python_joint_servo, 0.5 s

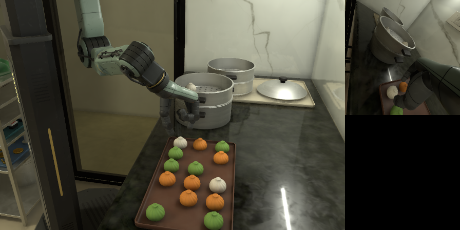R joints 91 6 100 39 -99 -84, 206 -423 887, 3 -10 -99, 100 1 3, 29, tips 20 23 149, 20 90 150, 8 52 89, -13 48 80. Torso joints 740. Base. Camera -247 -1131 1336, 46 77 -44, 86 -52 0
arm.servo_j([1.580, 0.112, 1.741, 0.686, -1.723, -1.464])
arm.gripper.move(0.029)
arm.move_thumb(0.020, 0.023, 0.149)
arm.move_index(0.020, 0.090, 0.150)
arm.move_middle(0.008, 0.052, 0.089)
arm.move_ring(-0.013, 0.048, 0.080)
torso.move(0.740)
base.move(0.000, 0.000, 0.000)

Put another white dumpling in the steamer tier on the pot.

arm.servo_j([1.580, 0.102, 1.729, 0.680, -1.697, -1.479])
arm.move_index(0.019, 0.090, 0.150)
arm.move_middle(0.007, 0.052, 0.089)
